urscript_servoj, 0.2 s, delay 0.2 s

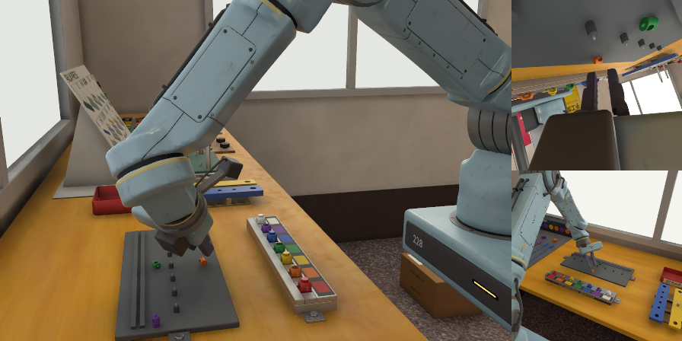R joints -20 54 -11 88 -46 83 -44, 560 21 42, -34 -57 -75, 74 -65 17, 15. Torso joints 450. Base. Camera 626 693 321, -20 -95 -24, -98 21 -1
servoj([-0.3465, 0.9345, -0.1904, 1.5420, -0.8106, 1.4431, -0.7613])
rq_move(203)
set_torso([0.450])
set_base([0.000, 0.000, 0.0000])

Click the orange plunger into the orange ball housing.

servoj([-0.3683, 0.9981, -0.1918, 1.4786, -0.9343, 1.6067, -1.0472])
